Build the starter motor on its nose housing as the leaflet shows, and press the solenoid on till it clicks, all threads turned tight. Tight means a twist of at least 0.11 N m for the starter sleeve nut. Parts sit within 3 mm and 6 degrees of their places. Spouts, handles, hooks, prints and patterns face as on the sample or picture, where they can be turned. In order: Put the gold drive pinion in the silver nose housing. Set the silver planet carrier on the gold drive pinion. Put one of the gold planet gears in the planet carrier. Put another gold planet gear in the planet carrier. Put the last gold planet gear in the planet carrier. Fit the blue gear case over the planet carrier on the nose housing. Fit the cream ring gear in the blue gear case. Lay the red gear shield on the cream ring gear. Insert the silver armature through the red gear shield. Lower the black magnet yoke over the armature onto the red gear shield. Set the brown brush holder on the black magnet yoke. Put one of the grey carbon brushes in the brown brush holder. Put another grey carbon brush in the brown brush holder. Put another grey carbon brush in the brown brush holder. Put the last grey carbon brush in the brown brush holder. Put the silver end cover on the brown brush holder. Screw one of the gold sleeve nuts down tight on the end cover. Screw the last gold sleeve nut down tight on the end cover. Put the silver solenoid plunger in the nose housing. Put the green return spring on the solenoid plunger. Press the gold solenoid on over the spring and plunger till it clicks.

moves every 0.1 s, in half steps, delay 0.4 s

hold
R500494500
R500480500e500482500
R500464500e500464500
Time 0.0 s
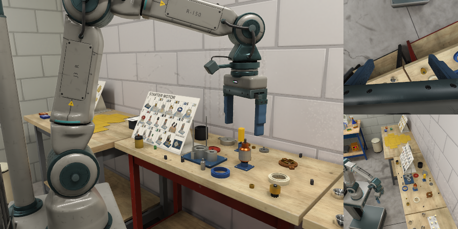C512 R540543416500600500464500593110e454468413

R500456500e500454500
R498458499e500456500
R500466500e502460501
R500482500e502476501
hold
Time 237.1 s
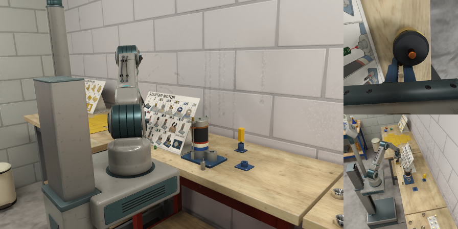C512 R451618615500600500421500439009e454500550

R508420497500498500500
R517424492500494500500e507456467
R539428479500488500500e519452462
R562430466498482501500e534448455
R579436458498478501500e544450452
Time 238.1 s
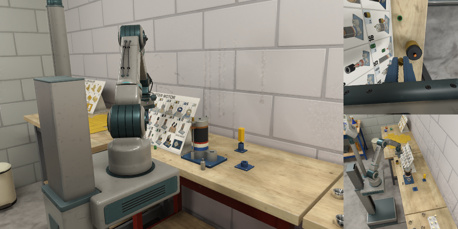C512 R469585604500600501434500425009e463478533

R589456452500474500500
R589458452500472500500
R591460451498472501500
R591464451497472500500
R592466452499472498500
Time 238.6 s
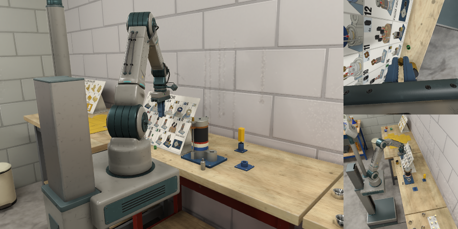C512 R490574593500600501452501412009e474470520

R592468452500472500500
R593470449500472500500
R594476448500472500500
R591484451500474500500
R585494456500476500500e523502490
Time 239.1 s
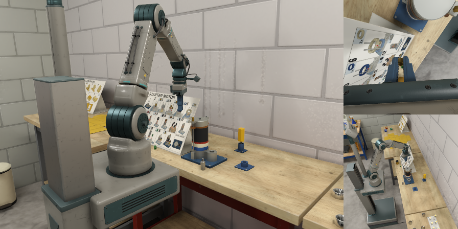C512 R517563579500600500479500402009e482466509

R565510466500480500500e519506498
R543526476499486498500
R521530488
R508524497
R500512500
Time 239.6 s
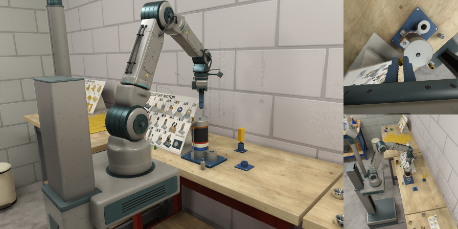C512 R538562567499600500500500400009e489466505

hold
hold
R500500500
R500504500
R500508500
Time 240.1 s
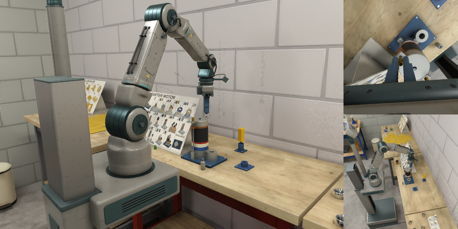C512 R539566566500600499502499400009e491467506

R500512500
R500512500
R500512500
R500510500
R500506500
hold
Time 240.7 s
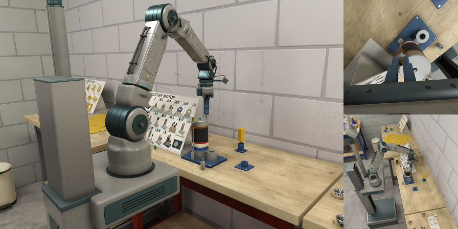C512 R540569567500600500501500400009e492468507

hold
R500502500502544499500
R500502500502588499500
R500502500500608500500
R500502500500610500500
R500502500500610500500
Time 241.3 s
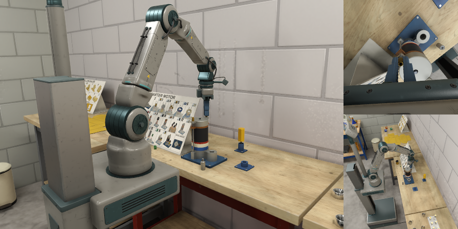C512 R539570567500600500490500400009e492468507

R502502499500610500500
R502502499500610500500
R502502499500612500500
R500502500500610500500e476504521
R500502500500610500500
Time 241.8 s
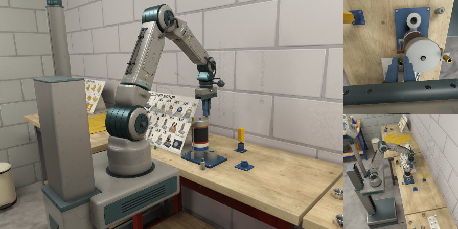C512 R539570567500600500411500454009e488468510

R499502498500610500500
R499502498500610500500
R499502498500610500500
R499502498499610498500
R499502498499610498500
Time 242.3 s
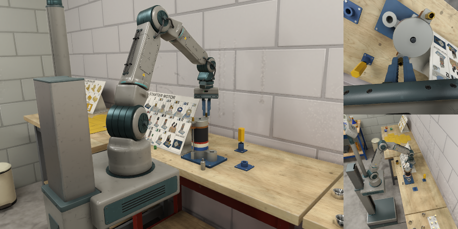C512 R539570567500600500414500551009e482469515

R499502498500610500500e476510524
R499502498500610500500
R499502498500610500500
R499502498500610500500
R499502498500610500500
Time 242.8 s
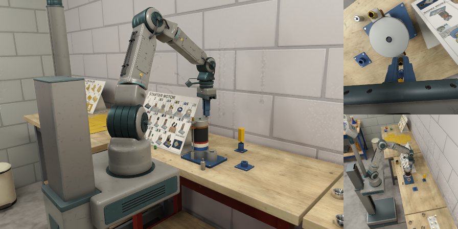C512 R539570567500600500487500599009e477471520

R500502500500610500500e472518530
R500502500499610498500
R500502500499610498500
R500502500500610500500
R500502500500608500500
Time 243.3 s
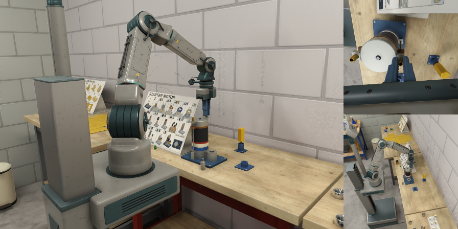C512 R539570567500600500583500556009e471474526

R500502500499602498500
R500502500499566498500
hold
R500502500500504500500
hold
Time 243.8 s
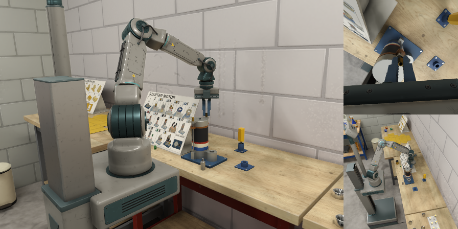C512 R539570567500600500592500462009e464480534

R500502500500500500510
R500502500500498500508
hold
hold
R500500497500494500500e497502502
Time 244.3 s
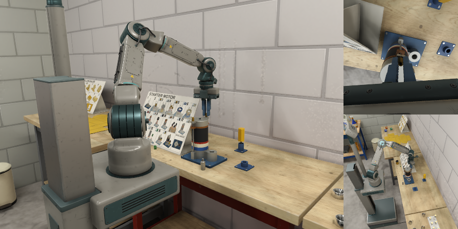C512 R539570567500600500588500452018e464481535

R502500499500456500500
R500500500500414500500
R502498499500394500500
R499500498501390502500
R500500500501390502500
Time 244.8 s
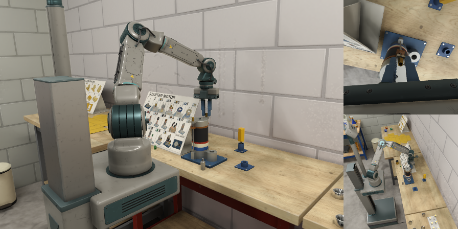C512 R539570567500600500593500464017e464480535

R500500500500390500500
R500498500500390500500e521486478
R498500501500390500500
R501500502500392500500
R502500499498392501500
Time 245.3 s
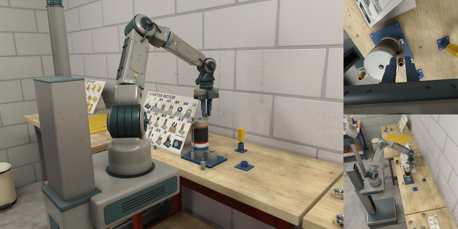C512 R539570566500600500575500566017e471474526

R502498499500390500500
R500500500501390502500
R500500500501390502500
R500500500500390500500
R500500500500390500500e514496486
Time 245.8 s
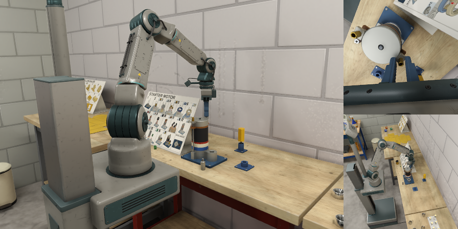C512 R540570567500600500484500599017e477471520

R500500500500392500500
R500500500500392500500
R500500500500390500500
R500500500500390500500
R500500500500390500500
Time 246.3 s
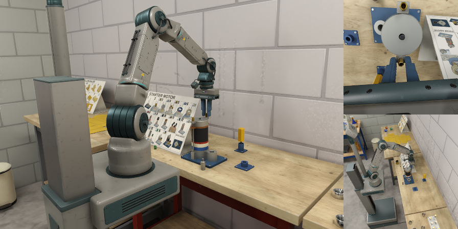C512 R539570567500600500408500540017e483469515

R500500500500390500500
R499500498500390500500
R500498500500390500500e513498487
R500498500501390502500
R500500500501390502500
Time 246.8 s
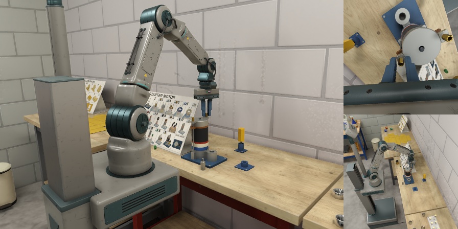C512 R539570567500600500418500443017e488468511

R502500499500398500500
R500500500502436499500
R498500501502476499500
hold
hold
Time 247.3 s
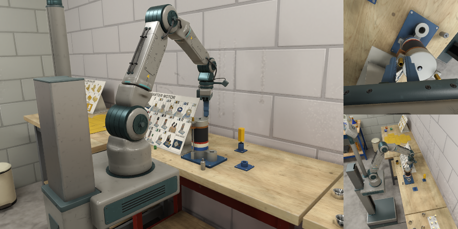C512 R540570567500600500492500400017e493468507

R502500499500502500483
hold
hold
R500500500
R500500500500506500500
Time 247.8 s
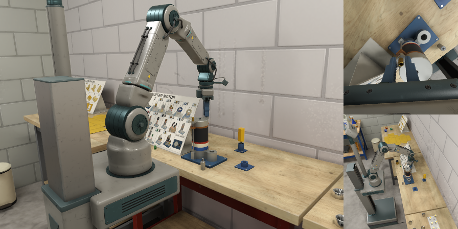C512 R539570567500600501503501400015e493468506

R500500500498544501500
R500500500498586501500
R500500500500606500500
R500500500500610500500e478500517
R500500500500610500500
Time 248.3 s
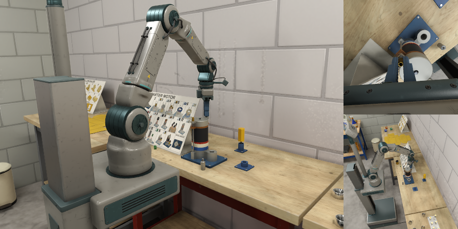C512 R539570567500600500481500402009e493468507

R500500500500610500500
R500500500500610500500
R500500500500610500500
R500500500500610500500
R500500500500610500500
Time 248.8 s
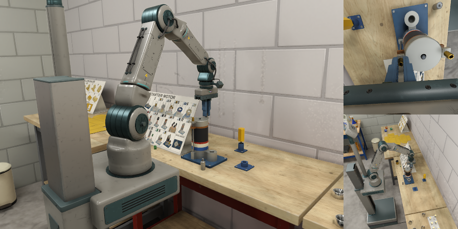C512 R539570567500600500407500464009e488468511

R500500500500610500500e478506520
R500500500500610500500
R500500500500610500500
R500500500500608500500
R500500500500608500500
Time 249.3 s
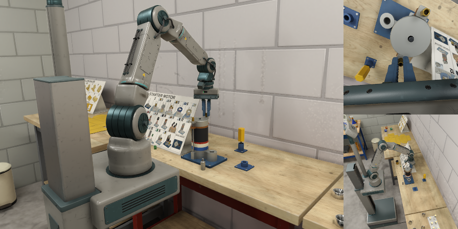C512 R539570567500600500420500560009e483469515

R500500500500610500500e476510524
R500500500500610500500
R500500500500610500500
R500500500500610500500
R500500500500610500500
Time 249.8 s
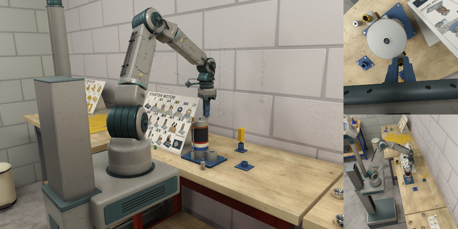C512 R539570567500600500497500600009e477471520

R500500500500610500500
R500500500500610500500e474520531
R500500500500610500500
R500500500500610500500
R500500500500610500500
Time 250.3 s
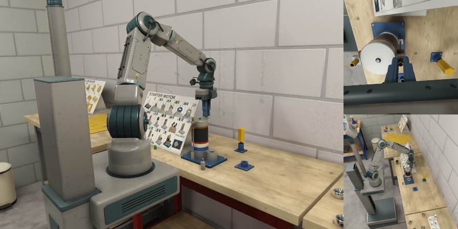C512 R539570567500600500588500547009e471474526

R500500500500602500500
R500500500500564500500
R500500500500524500500
hold
hold
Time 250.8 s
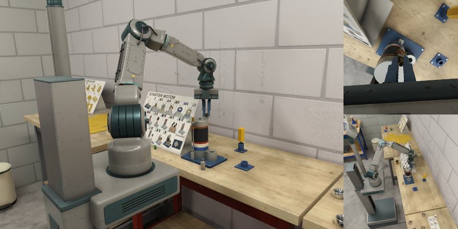C512 R539571567500600501592501461009e465480534

R500500500500500500510
R500500500500500500508
hold
hold
R500500497500492500500
R500500497500456500500e507492492
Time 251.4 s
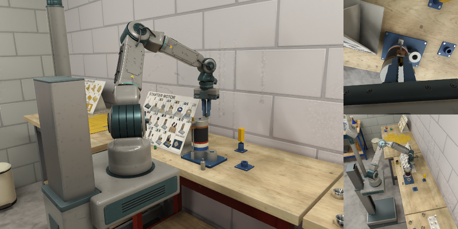C512 R539571567500600501587501451017e464480535

R500500500500416500500
R500500500500394500500
R500500500500390500500
R500500500500390500500
R500500500500390500500
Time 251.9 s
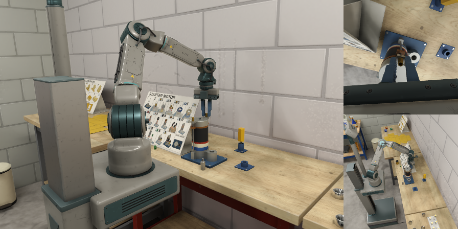C512 R539571566500600500596501471017e466479533

R500498500500390500500
R500498500500390500500e523488477
R500500500501390502500
R500500500500390500500
R502500499500392500500
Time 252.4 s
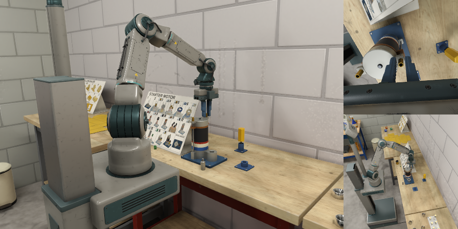C512 R539571567500600500576500565017e473473525

R500500500500392500500
R500500500500390500500
R500500500500390500500e516494485
R500500500500390500500
R498500501500390500500
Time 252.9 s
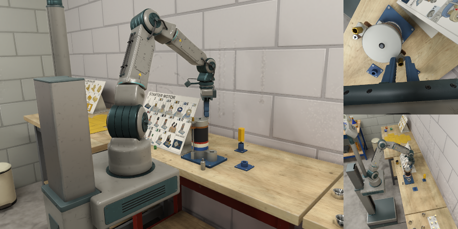C512 R539571567500600500476500597017e479470519

R500498500500390500500
R502498499500390500500
R500500500500392500500
R500502500500392500500
R500500500500390500500
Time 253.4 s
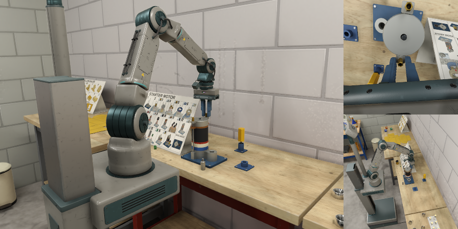C512 R539571567500600500405500531017e484469514

R500498500500390500500e514498489
R500498500500390500500
R499500498500390500500
R500500500500390500500
R500500500500398500500
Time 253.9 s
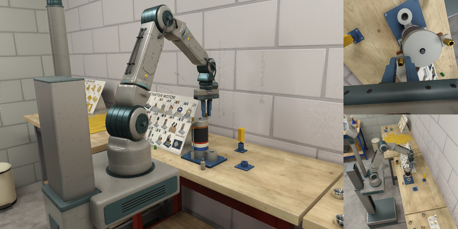C512 R539571567500600500417500444017e489468510

R500500500500436500500
R500500500500476500500
R500500500
hold
R499500498501500502483
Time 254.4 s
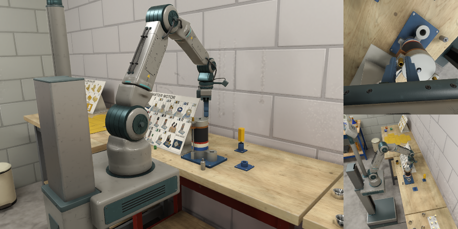C512 R539571567500600500497500400017e493468507

hold
R500500500
hold
R500500500500508500500
R500500500500546500500
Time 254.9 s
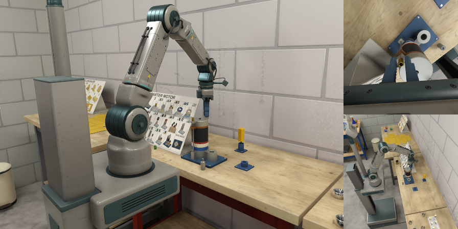C512 R539571567500600501502501400009e493468506

R500500500500586500500
R500500500500606500500e478502517
R500500500500608500500
R500500500498610501500
R500500500498610501500
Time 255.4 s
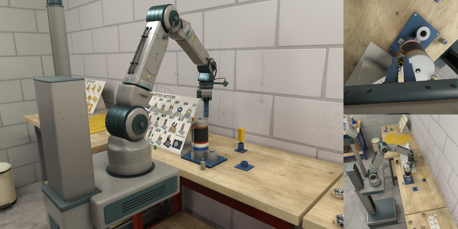C512 R539571567500600501470501404009e492468507

R500500500500610500500
R500500500500610500500
R500500500500610500500
R500500500498610501500e478504520
R499500498498610501500
